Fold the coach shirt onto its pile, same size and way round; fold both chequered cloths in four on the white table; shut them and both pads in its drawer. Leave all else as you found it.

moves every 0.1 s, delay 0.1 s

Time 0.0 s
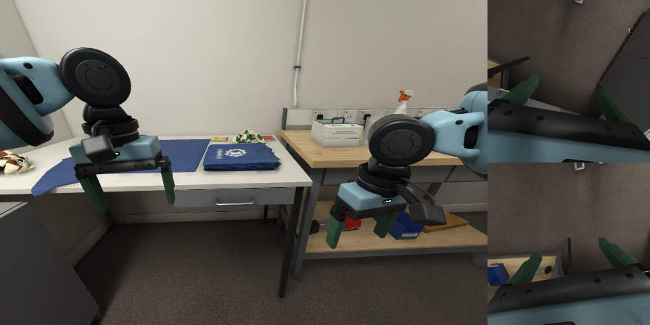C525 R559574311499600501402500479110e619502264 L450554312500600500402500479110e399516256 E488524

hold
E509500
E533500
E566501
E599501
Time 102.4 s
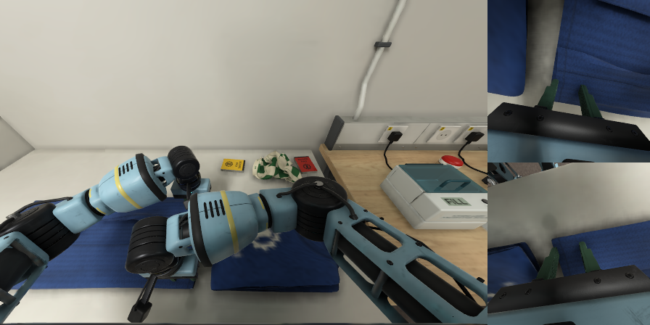C542 R461631278500600500400500500040e536571293 L460630330500600500400500499040e398582283 E500542

hold
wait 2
R500501500 L500500500
R499501500 L499501500
R498502500 L499502500
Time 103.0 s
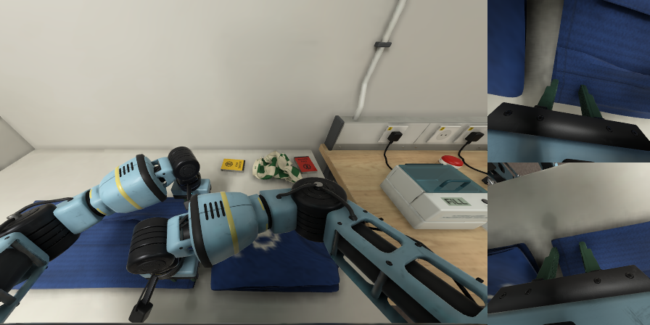C542 R461631278500600500400500500040e536572293 L460630330500600500400500499040e398582283 E500542

R498503500 L499503500499501500500
R499503500
R499502500 L499502500
hold
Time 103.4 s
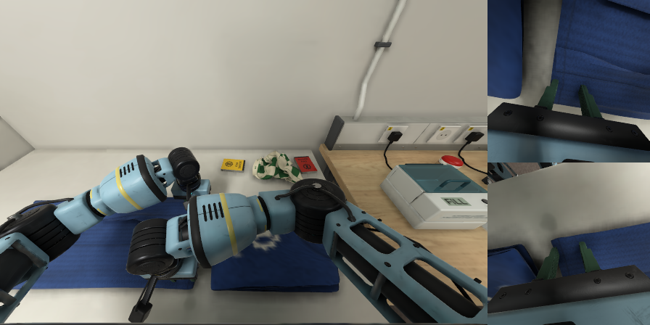C542 R460632278500600500400500500040e535572293 L460631330500600499400500500040e398582283 E500542

hold
L500500500
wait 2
R500502500 L500502500
L500503500
R500503500 L500504500
L500505500
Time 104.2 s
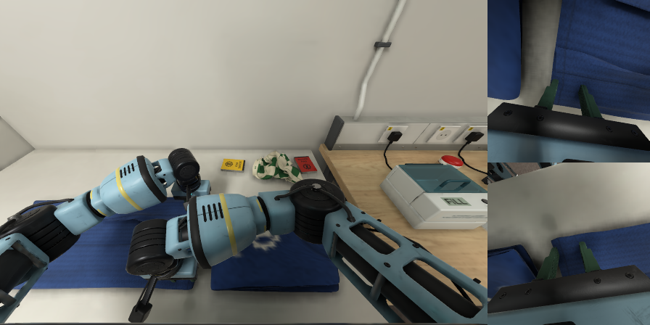C542 R460632278500600500400500500040e535572293 L460632330500600500400500500040e398582283 E500542

R500503500
R499504500500500500494 L499505500500500500494
hold
R498503500500500500492 L498504500500500500490
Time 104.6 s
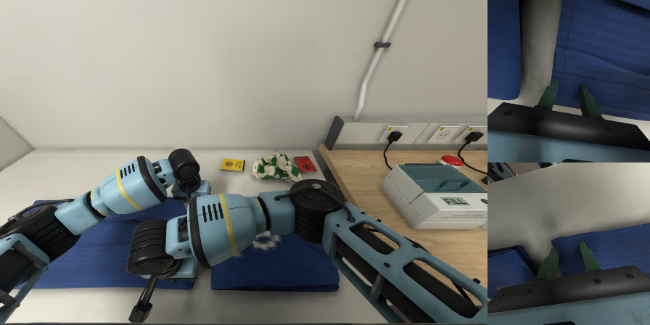C542 R460633278500600500400500500034e535573293 L460632331500600500400500500034e398582283 E500542

R497504500 L496504499
R497504501499500500494 L496505499500500500494
R497503501 L496505500
R498503501500500500494 L496504500499500500494
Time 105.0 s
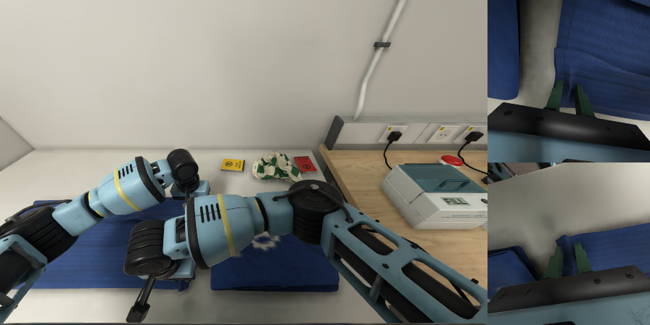C542 R459633278500600500400500500023e534573293 L459632331501600500400501500023e397582283 E500542

R497504500 L495504500
R497504500500500500494 L496505500500500501494
R497503501 L496504499
R498504501500500500496 L496504499499500500496
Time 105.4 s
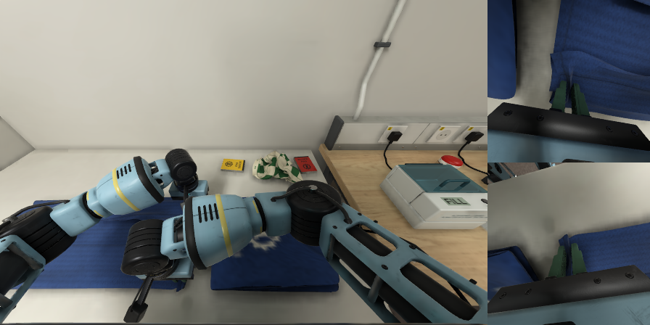C542 R458633278500600500400500499012e533573292 L458632331500600500400500501012e397582282 E500542

R497504500 L495505500
R497503500 L496505500500499500495
R497504500500500500495 L496505500
R497504500 L496505500
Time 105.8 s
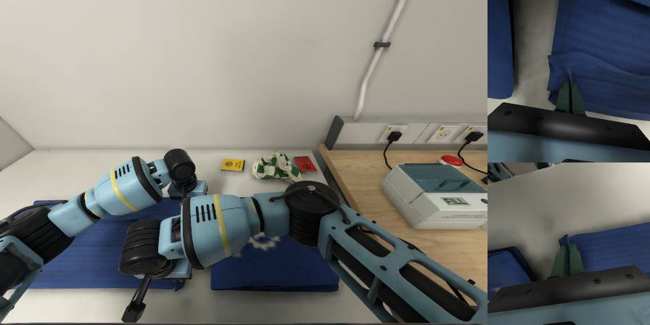C542 R457632278500600500400500500004e532573292 L457632331501600500400501500002e396582282 E500542

L496504500
hold
hold
L498505500
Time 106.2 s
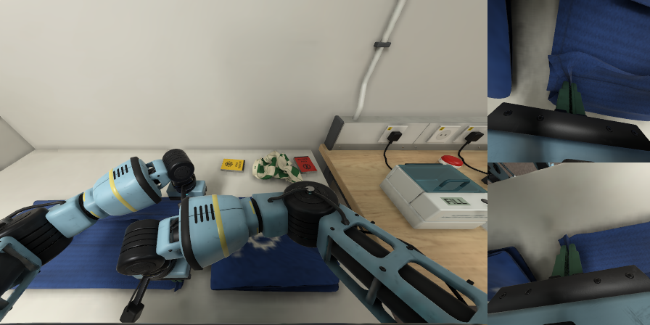C542 R456633278500600500400500499004e532573292 L456632331501600500400501500002e395582282 E500542

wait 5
R499500501 L498501500
R499496500 L498497500
R500491500 L498491500
R501486500 L499484500499500501500
R502481499500501500500 L501479500499500502500
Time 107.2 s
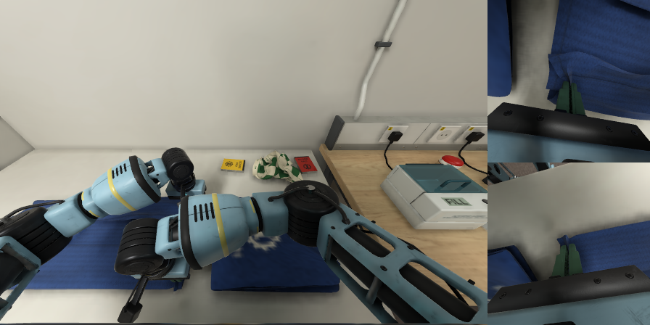C542 R456630278500600500400500499004e532572292 L456630330500600500400500500002e395581281 E500542

R503478499500501501500 L504477499500500502500
R505477499500500503500 L505477499500500503500
R506477498499500504500 L506477500500500505500e508482512
R507478498499500505500 L507477499500500506500e508475514
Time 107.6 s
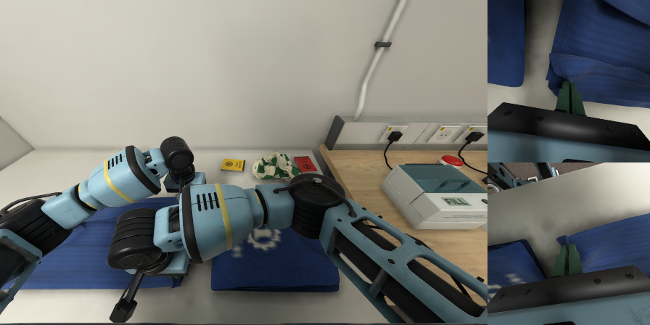C542 R458621278497600500400497500004e534568294 L457621330497600500400497500002e397578284 E500542

R506478498500500505500 L507477499500500506500e507473513
R506480498500500504500 L507480499499500504500e507476511
R505483498500500503500 L505483500499500503500e506478509
R504487499500500503500 L503487500500500503500e504481507
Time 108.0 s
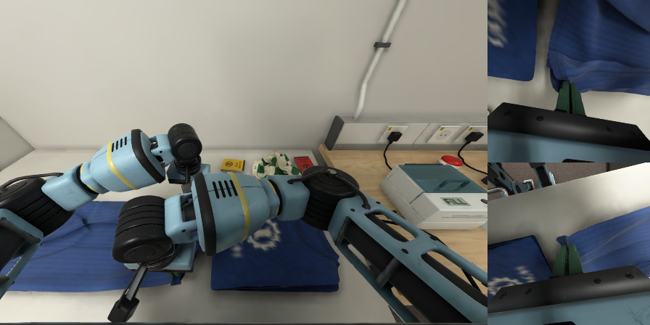C542 R460611277489599500401489500004e540565297 L460610330489599500401489500002e400565291 E500542

R503492499 L503491500500500503500e504487505
R501496500500500501500 L502495499e502493503
R500498500
hold
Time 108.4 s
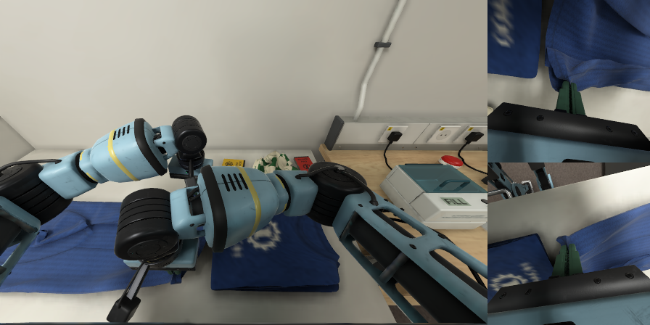C542 R461608277487599500401487500004e542564297 L461607330485599500401485500002e401561292 E500542

hold
hold
hold
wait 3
R501503500 L501503500500500499500
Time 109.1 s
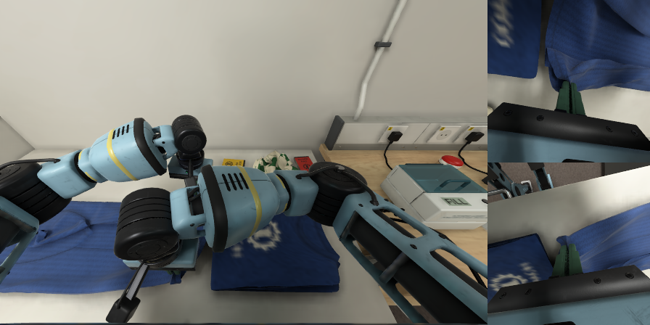C542 R461607277487599500401487500004e542564297 L461607329485599499401485500002e401561292 E500542

R502507501500500499500 L503507501e499497500
R504511501499500498500 L504511501500500498500e499495500
R505513501499500498500 L505513501500500497500e499499499
R506517501500500497500 L505517500500500497500
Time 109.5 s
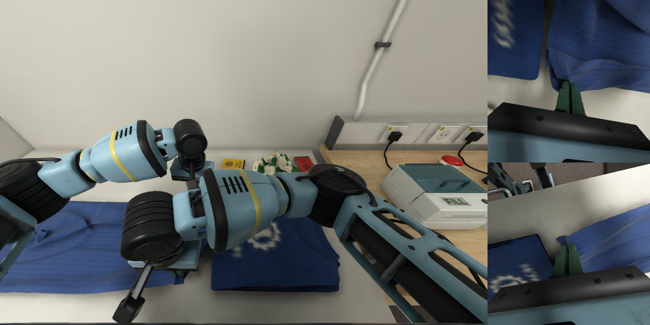C542 R462611277488599499401488500004e542565297 L462610330488599499401488500002e401560292 E500542

R507520501500500496500 L506520500501500497500
R507520501500500497500 L508521501501500496500
R506520501500500497500e502505499 L508520501500500496500
R506521501500500496500 L506521501500500496500
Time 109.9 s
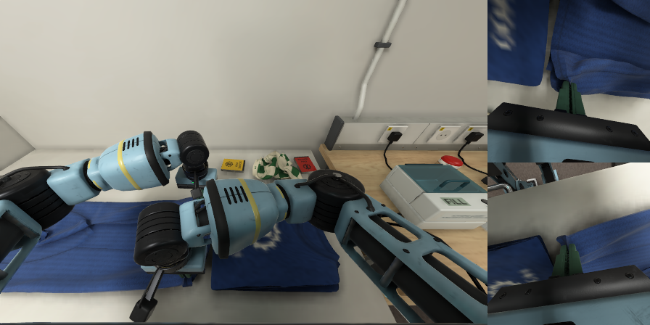C542 R465620278493600500400493500004e543569297 L465619330493600500400493500002e401564291 E500542

R505520501500500496500 L505521501501500496500
R505518500500500497500 L504519500500500497500
R504515500500500498500 L504515500500500497500
R503512500500500498500 L503512500
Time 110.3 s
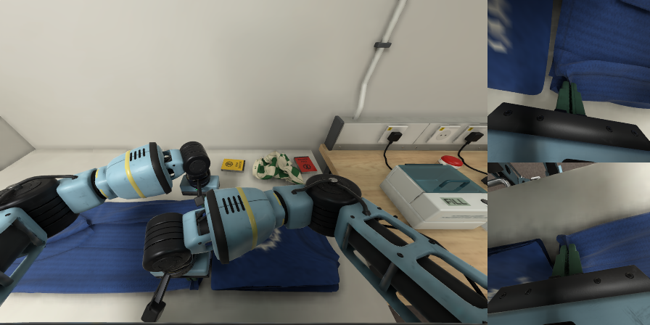C542 R468628278498600499400498500004e543572296 L468627330498600500400498500002e402569290 E500542

R502508500500500498500 L502509500e500509497
R501504500 L501504500500500499500
hold
L500500501
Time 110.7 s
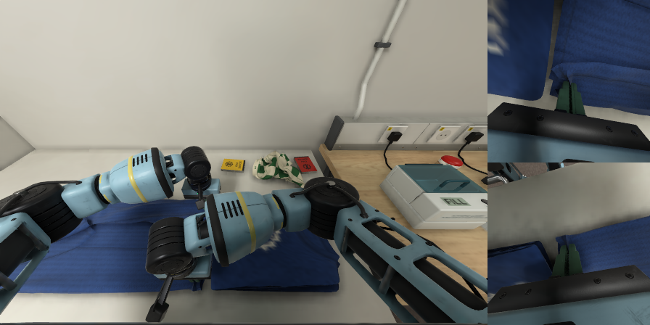C542 R468631278500600499400500500004e543573295 L468630330500600500400500500002e402572289 E500542

hold
hold
L500500499500500500510
L500500499500500500504
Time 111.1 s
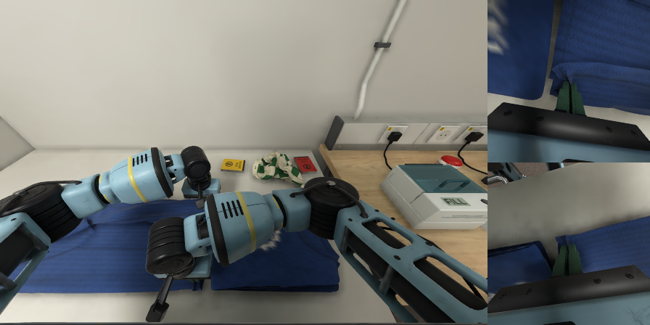C542 R468631278500600499400500500004e543573295 L468630331500600500400500500002e402572289 E500542

L500500500500500500503
hold
hold
hold
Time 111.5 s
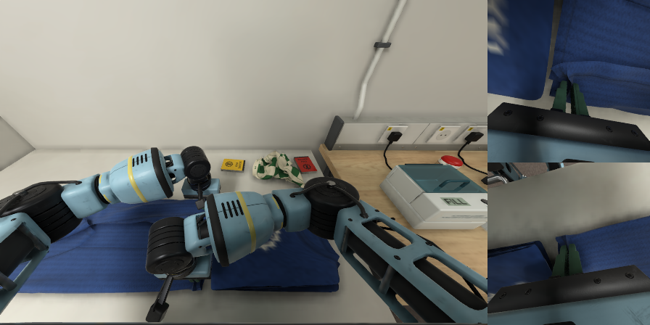C542 R468631278500600499400500500004e543573295 L468630331500600500400500500010e402573289 E500542

L500500500500500500508
hold
L500499500500500500509
L500495501
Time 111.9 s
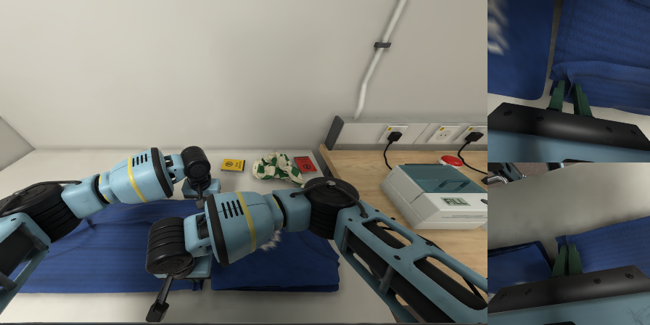C542 R468631278500600499400500500004e543573295 L468630331500600500400500500025e402573289 E500542

L501489503500499500509
L501485504
L501484504500500500506
L501486504
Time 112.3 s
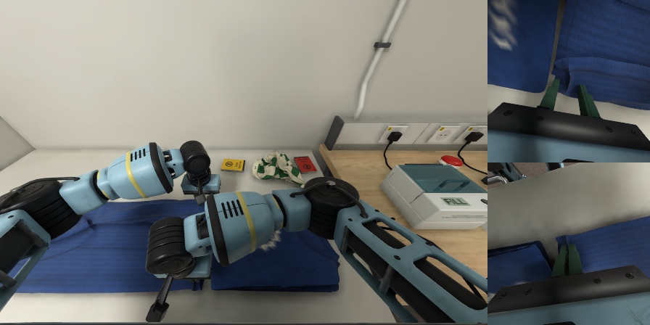C542 R468631278500600499400500500004e543573295 L468625332500600500400500499042e402571290 E500542

L501488503500500500503
L501491502
L501493501
L500497501
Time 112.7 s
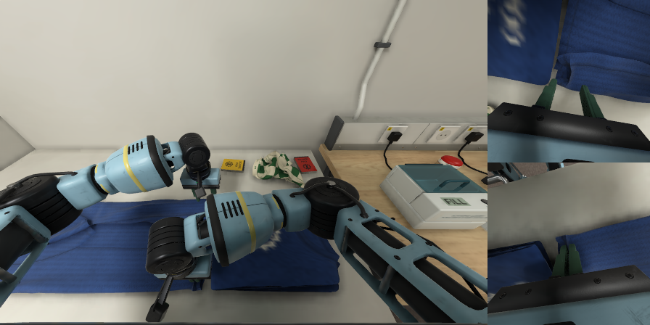C542 R468631278500600499400500500004e543573295 L469620333500600500400500499045e403569291 E500542

hold
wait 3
L500501501
L499503502
L498506504
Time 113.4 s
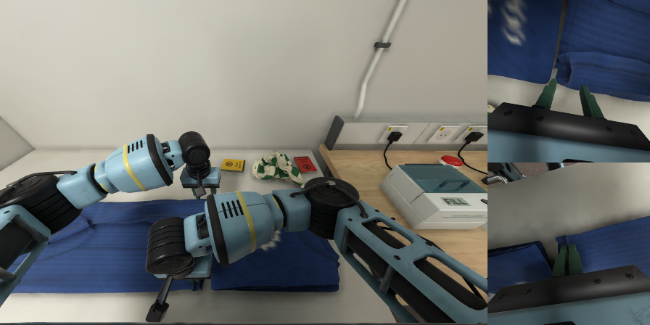C542 R468631278500600499400500500004e543573295 L469620333500600500400500499045e403568291 E500542

L497508505500500501500
L496510506
L496512507
L497513505
